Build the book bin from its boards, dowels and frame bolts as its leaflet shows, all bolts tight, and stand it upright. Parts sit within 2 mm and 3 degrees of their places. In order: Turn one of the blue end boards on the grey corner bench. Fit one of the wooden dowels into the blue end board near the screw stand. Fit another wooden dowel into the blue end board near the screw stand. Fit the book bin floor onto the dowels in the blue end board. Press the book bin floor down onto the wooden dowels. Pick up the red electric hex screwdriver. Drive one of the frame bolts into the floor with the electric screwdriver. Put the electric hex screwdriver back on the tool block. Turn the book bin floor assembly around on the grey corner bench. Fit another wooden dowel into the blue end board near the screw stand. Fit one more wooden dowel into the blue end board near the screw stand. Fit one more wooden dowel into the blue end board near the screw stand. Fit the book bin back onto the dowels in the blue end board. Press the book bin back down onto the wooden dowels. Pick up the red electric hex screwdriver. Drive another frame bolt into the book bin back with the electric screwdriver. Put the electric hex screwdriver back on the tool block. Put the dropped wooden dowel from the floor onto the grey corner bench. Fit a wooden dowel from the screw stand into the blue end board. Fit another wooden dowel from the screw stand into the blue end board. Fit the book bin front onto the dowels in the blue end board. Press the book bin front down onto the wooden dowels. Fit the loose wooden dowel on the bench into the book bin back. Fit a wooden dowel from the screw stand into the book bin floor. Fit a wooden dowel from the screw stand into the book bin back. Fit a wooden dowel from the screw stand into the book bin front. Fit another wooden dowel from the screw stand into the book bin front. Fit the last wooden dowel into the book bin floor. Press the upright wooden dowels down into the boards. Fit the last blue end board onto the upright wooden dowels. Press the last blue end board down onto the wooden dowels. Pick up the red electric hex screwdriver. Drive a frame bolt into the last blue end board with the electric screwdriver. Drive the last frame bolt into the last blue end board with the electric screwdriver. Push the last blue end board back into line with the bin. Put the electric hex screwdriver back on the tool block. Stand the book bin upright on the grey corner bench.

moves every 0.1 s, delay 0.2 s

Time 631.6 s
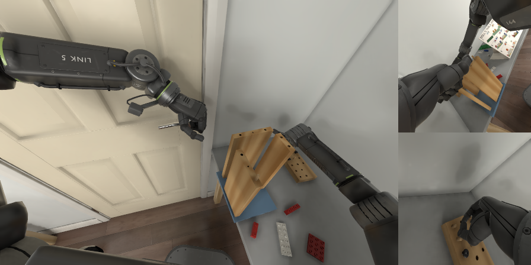C547 R609645361500600500571500571000t515532590i516542591m506537557r492534551l482534546e607592269 L500574317519598494406520528000t561428558i517465553m504466553r492469549l482469546e406519295

Rt500502500i500498499
Rm499500500l501500500
Rm500500501r500500501l500499501
Rt500500499i500501499m500500502l500500501
Rt500495500i499507500m500499503r500500502l500499503
Rt500492500i498512500m500498504l500499503
Rt500492501i498512501m500499503l500499503
Rr499500502
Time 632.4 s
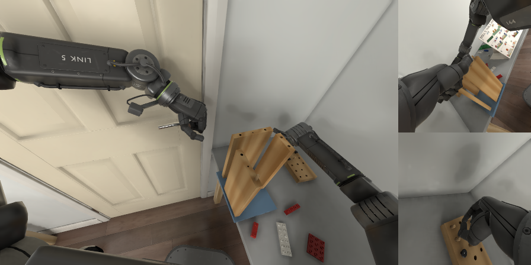C547 R609644361500600500571500571000t514532590i516544591m506537558r492535551l482534546e607592269 L500574317519598494406520528000t561428558i517465553m504466553r492469549l482469546e406519295

Rm500501502l500500502
Ri500501500
Rr500500501
R499500499500501500500
R498501500
R497501500500502500500r500499501
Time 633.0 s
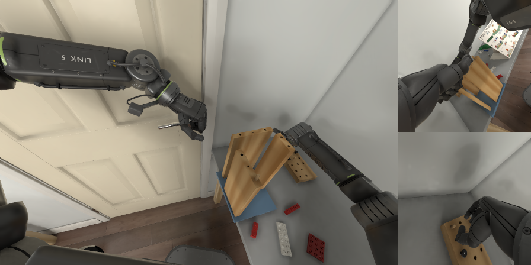C547 R609644361500600500571500571009t514524591i514556592m506536562r491535554l482533550e607592269 L500574317519598494406520528000t561428558i517465553m504466553r492469549l482469546e406519295

R497501500500502500500
R497504500500502500500
R498507499r500499501
R499507499
hold
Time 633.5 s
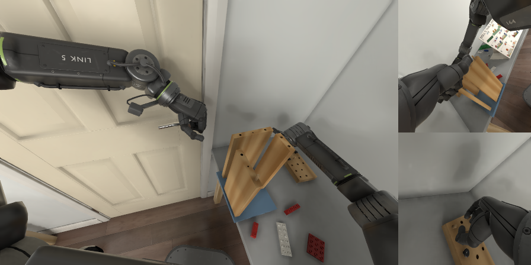C547 R608645361500600500573500569010t514524591i514556592m506536562r491534555l482533550e606592270 L500574317519598494406520528000t561428558i517465553m504466553r492469549l482469546e406519295

hold
hold
R500507499
R500514499
R500516499
